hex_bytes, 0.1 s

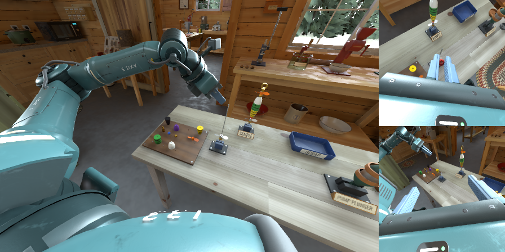R 393 109 0, -44 28 85, 88 -3 47, 110. L 101 208 374, 65 73 22, 31 0 -95, 13. Base. Head 28 41. Camera 473, 0 66 75, 100 0 0

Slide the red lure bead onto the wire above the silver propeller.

80080080080080080000081B7FF816800800800FFF800800800800800
